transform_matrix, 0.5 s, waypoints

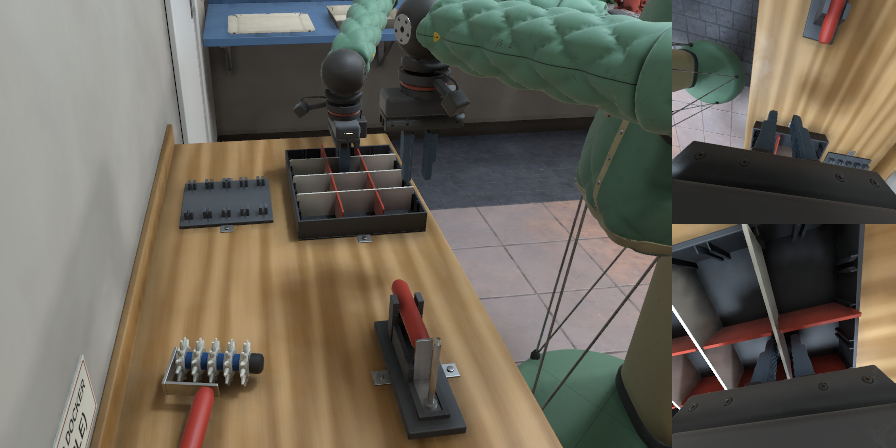R 680 -7 880, 0 0 -100, 20 -98 0, 20. L 562 319 1044, 0 0 -100, 98 20 0, 20. Camera 645 1129 1436, 4 -86 -52, -100 -5 1
right matrix: 0.980 0.198 -0.005 0.680 0.198 -0.980 -0.003 -0.007 -0.005 0.002 -1.000 0.880; gripper: 0.020
left matrix: -0.195 0.981 -0.003 0.562 0.981 0.195 0.001 0.319 0.001 -0.003 -1.000 1.044; gripper: 0.020

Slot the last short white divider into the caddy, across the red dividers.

right matrix: 0.980 0.197 -0.004 0.665 0.197 -0.980 -0.002 -0.010 -0.004 0.001 -1.000 0.985
left matrix: -0.195 0.981 -0.004 0.562 0.981 0.195 0.001 0.319 0.001 -0.004 -1.000 1.043
